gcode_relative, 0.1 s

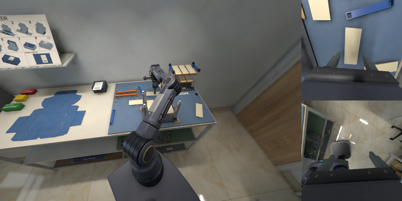R 390 -296 396, 0 0 -100, 0 -100 0, 110. L 478 605 69, -1 -1 -100, 58 81 -1, 70. Base. Head 53 49. Camera 20 63 726, 40 52 -75, 80 -61 0

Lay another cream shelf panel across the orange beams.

T2 G91 G1 X0.3 Y-0.4 Z-7.1 A0.4 B-0.2 C-0.1 S70.7
